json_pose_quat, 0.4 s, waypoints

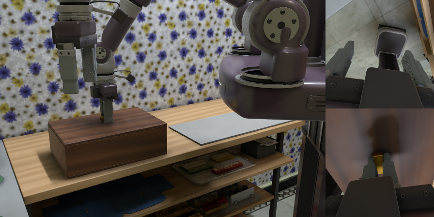R 518 -161 129, 0 0 -100, 62 -78 0, 16. L 442 216 338, 0 0 -100, 0 -100 0, 94. Camera 177 853 484, 14 -95 -29, -99 -14 -1
{"right": {"position": [0.518, -0.161, 0.129], "rotation": [0.001, 0.944, 0.330, 0.002], "gripper": 0.016}, "left": {"position": [0.442, 0.216, 0.338], "rotation": [0.000, -1.000, 0.000, 0.001], "gripper": 0.094}}

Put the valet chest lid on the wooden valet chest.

{"right": {"position": [0.516, -0.160, 0.127], "rotation": [0.000, 0.944, 0.329, 0.001], "gripper": 0.036}, "left": {"position": [0.441, 0.216, 0.338], "rotation": [0.001, -1.000, -0.001, 0.001]}}
